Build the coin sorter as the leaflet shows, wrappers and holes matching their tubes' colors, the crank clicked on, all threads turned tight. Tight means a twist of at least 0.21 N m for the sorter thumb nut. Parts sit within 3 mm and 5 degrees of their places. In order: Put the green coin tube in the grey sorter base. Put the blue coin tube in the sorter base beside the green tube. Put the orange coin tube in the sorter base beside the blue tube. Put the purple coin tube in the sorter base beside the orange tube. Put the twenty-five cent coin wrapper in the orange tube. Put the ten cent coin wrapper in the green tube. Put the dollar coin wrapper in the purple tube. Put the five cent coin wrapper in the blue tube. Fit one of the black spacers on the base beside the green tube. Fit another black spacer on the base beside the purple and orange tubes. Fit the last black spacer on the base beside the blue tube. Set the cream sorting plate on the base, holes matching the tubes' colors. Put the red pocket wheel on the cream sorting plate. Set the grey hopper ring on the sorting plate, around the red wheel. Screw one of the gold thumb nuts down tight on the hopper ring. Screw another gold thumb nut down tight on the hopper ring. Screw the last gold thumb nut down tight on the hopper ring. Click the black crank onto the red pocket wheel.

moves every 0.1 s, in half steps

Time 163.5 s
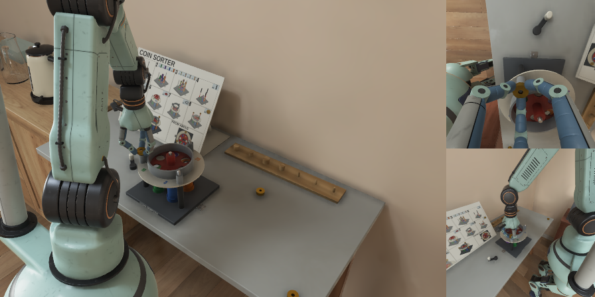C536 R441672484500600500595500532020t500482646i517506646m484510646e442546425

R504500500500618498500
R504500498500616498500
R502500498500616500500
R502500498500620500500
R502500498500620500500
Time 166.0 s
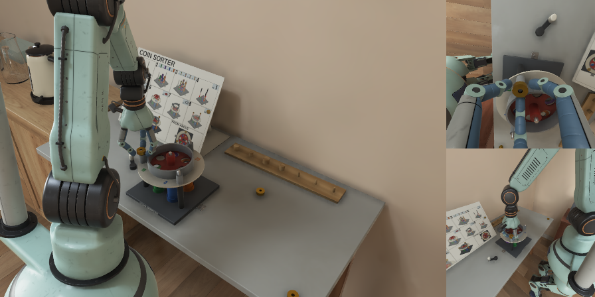C536 R442672484501600500580499560033t500475646i521512646m478512647e442546425

R500500500500382500500
R500500500500382500500
R500500500500382500500
R500500500498384500500
R500500500498384500500
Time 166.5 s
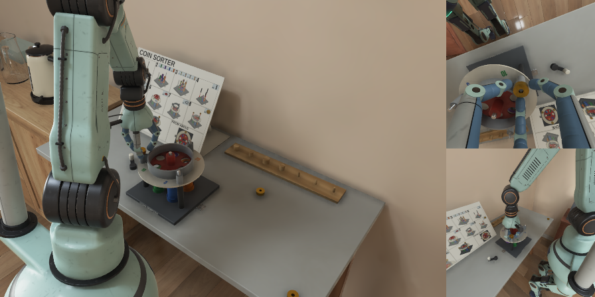C536 R442672484501600501482500598033t500475646i521512646m478512647e442546424

R500500500500384500500
R500500500500382500500
R500500500500382500500
R500500500500384500500
R500500500500380500500
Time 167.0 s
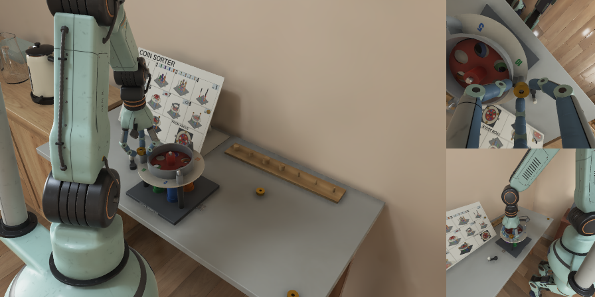C536 R442672484500600501404500528033t500475646i521512646m478512647e442546424

R500500500500382500500
R500500500500384500500
R500500500500382500500
R500500500500382500500
R500500500500384500500
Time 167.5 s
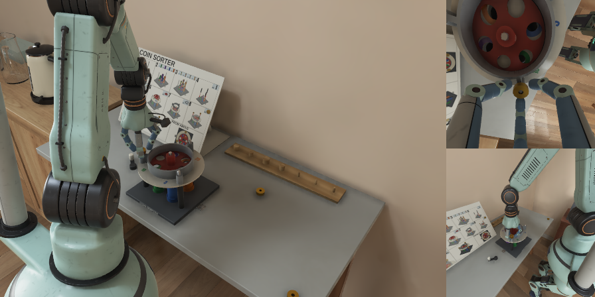C536 R441672484500600500431500427033t500475646i521512646m478512647e443546424

R500500500500390500500
R500500500500432500500
hold
R500500500500496500500
hold
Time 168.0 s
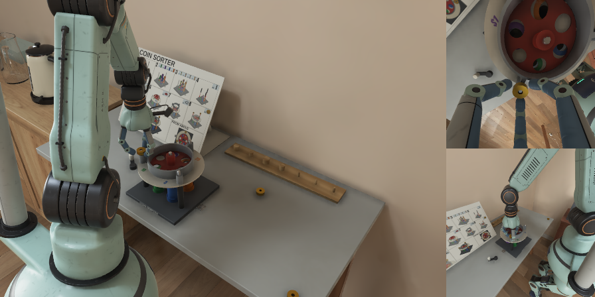C536 R441672484500600500478500402033t500475646i521512646m478512647e443546425

hold
R500500500500504500500t500504500i496498500m505497499
R500500500500506500500
R500500500500506500500t500504500m505497499
R500500500500508500500t500504500i496498500m500501500
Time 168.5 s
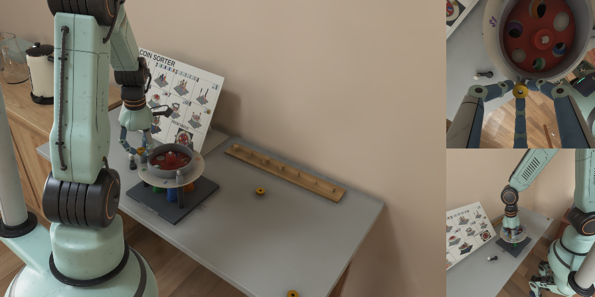C536 R441672484500600500475500403026t500479646i518510646m482510647e443546425

R502500500500508500500t500504500i496498500m500501500
R502500500500514500500t500499500i496498500
R500500500500552500500t500504498i495497497m506496497
R500500500500594500500t500512495i486492492m517489492
R500500500500612500500t500518491i478488485m524486486
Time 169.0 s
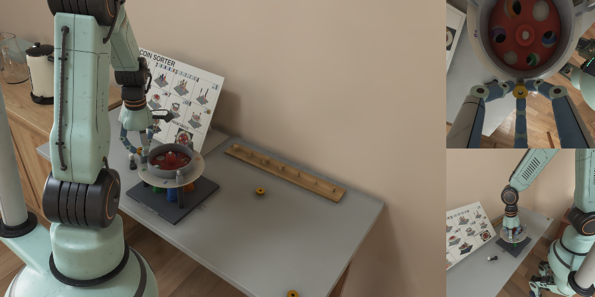C536 R442672484500600500439500421021t500482646i516507646m483511646e443546425

R500500502500614500500t500519490i475487483m526484483
R500500502500614498500i474488483
R500498502500618498500t500517491i474490484m523482484
R500498502500616500500i473491484
R500498502500616500500m522481484
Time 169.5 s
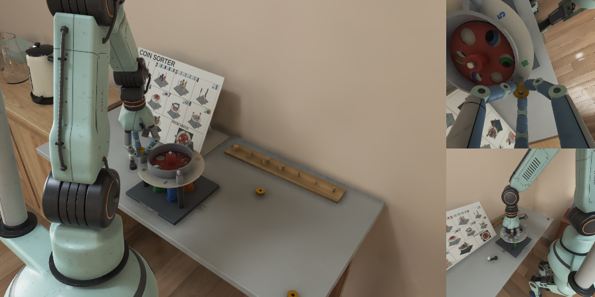C536 R441672484500600501401500517019t500483645i517505645m485512646e442546424

R502498502500616500500
R502500502500616500500
R502498502500618500500i472492484
R502498502500616500500
R502500502500616500500
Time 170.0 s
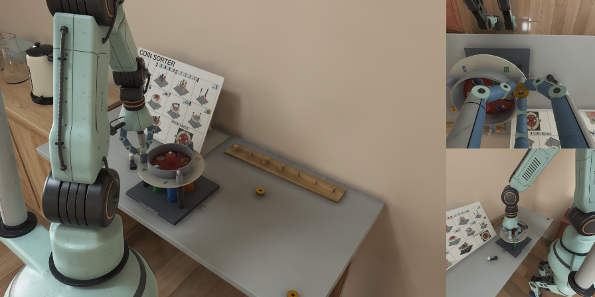C536 R441672484501600500469500595019t500483645i517506646m485512646e442546425

R504498502500616500500i471493483m521481484
R504498502500616500500
R504500502500616498500
R504500500500614498500
R504498500502614500500
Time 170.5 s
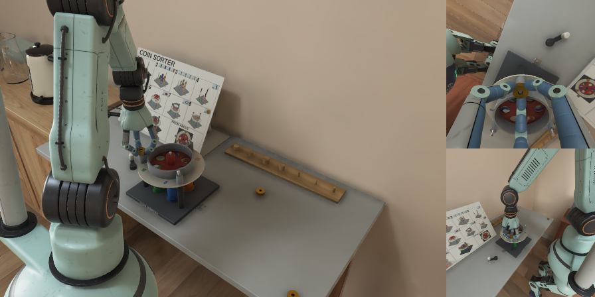C536 R441673484501600500571499571019t500482645i516506645m484511646e442546425

R504498498502614500500i472494484
R504500498500612500500
R504500498500598500500
R504498498500580500500
R502500498500574500500
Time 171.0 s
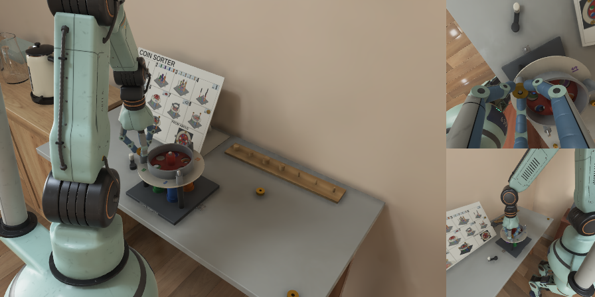C536 R441673485500600500600500491019t500482645i516505645m485511646e442546425

R502500498500566500500
R502498498500540500500t501518490i471497484m521480484
R502498498500516500500
hold
Rt501518490i470499484m520478483
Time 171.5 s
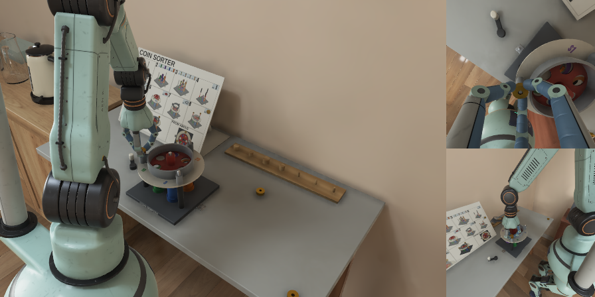C536 R441673485500600500589500455019t500482645i517504645m486513646e442546425

R502500498500504500500
R502500498500526500500t501518490i470500484m519477483
R502498498500548500500
R502498498498538500500t501518490i469501484m519476483
hold
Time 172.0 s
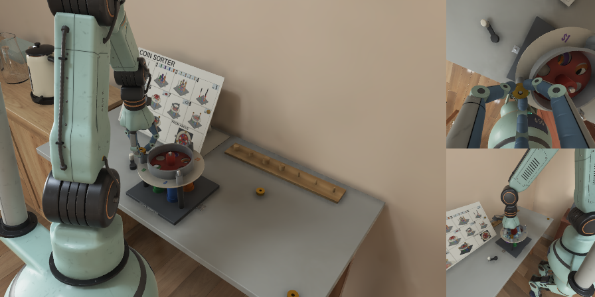C536 R441673485500600500577500436019t500483645i516504645m486513646e442546425

R502498498500504500500
Rt501518490i469502484m518475483
Rt501514493i475499488m517482487
Rt500505498i492499497m505493497
Rt500499500i501501500m499500500
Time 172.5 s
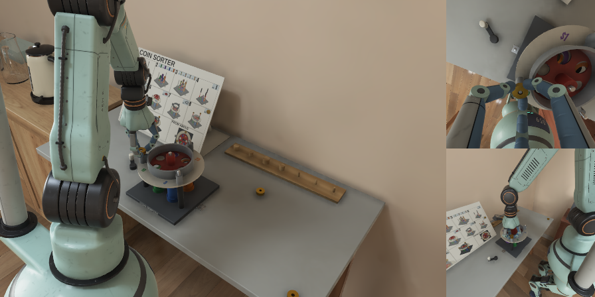C536 R441673485500600500576500435021t500481646i517503645m485513646e443546425

Rt500497500i502502500m497501500
Rt500496500i504504500m496502500
Rt500492500i507509500m491502500
Rt500492501i506509501m493501501
Rt500495501i504507501
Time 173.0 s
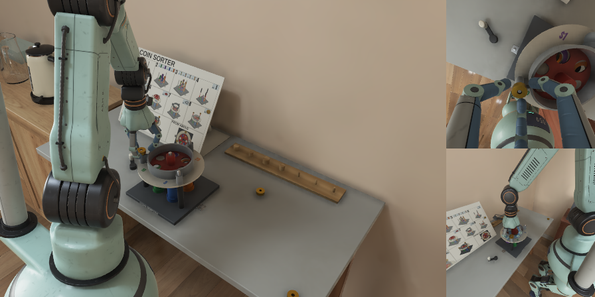C536 R442672484500600500575500434039t500472646i524512646m477515646e443546425

Ri501503501m498499501
Rm499499500
R500498500
R500494500
R500486500
R500472500i500501500
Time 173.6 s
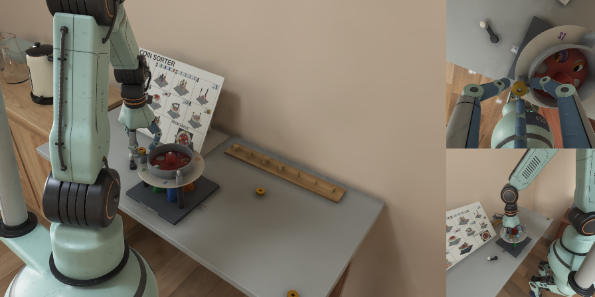C536 R442670484500600500575500434040t500471647i525514647m476514647e442546424

R502454498
R518438498500496500500
R542434498500492500500
R579468497500486500500
R607506496500480500500
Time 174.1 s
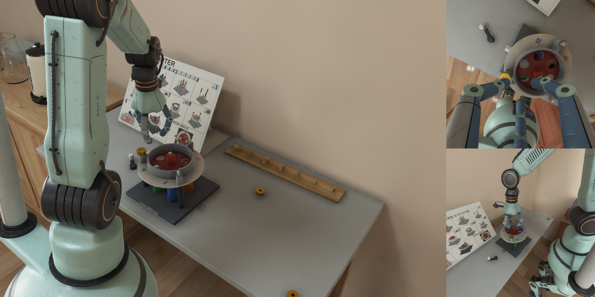C536 R454658484500600501580501441041t500471647i525514647m476514647e443543414

R621524495498478500500
R623526494498478498500
R623526494500478498500
R623526494500478498500
R625526494500478498500
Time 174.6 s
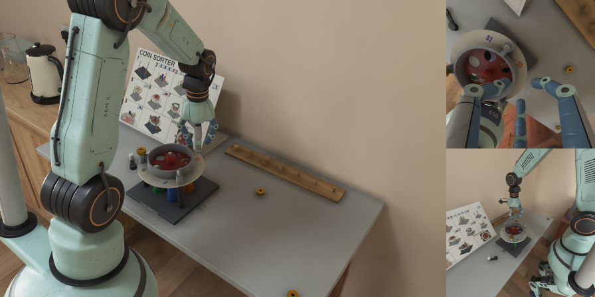C536 R487665482499600500591501458041t500471647i525514647m476514647e453547423

R623526494500478498500
R623528494500478498500
R621530493500478498500
R613540495500480498500
R599552495500482498500
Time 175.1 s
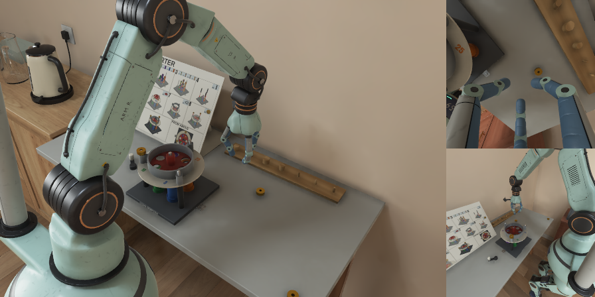C536 R516672481499600500597501475041t500471647i525514647m476514647e469556432

R579566497500484496500
R560576498500488496500
R538580500502494498500
R522580500502496498500
R510568499500498498500
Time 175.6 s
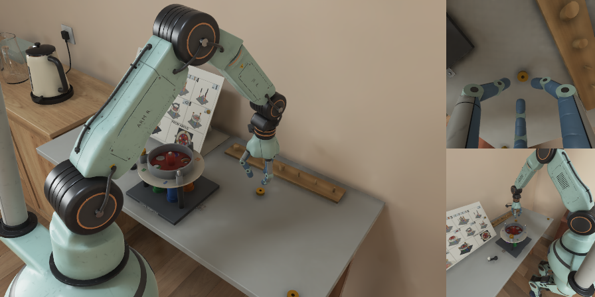C536 R531693480499600500599501485041t500471647i525514647m476514647e483569439

R502554500
R500530500
hold
hold
hold
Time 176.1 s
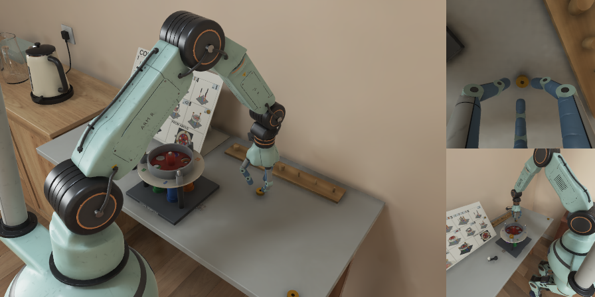C536 R531699480500600500599500484041t500471647i525514647m476514647e486573441

R504516502t500506500i495497500m504497500
R508532505
R506538503t500506500m504497500
R502534500t500506500i495497500m504498500
R500520500t500506500i495497500m504498500
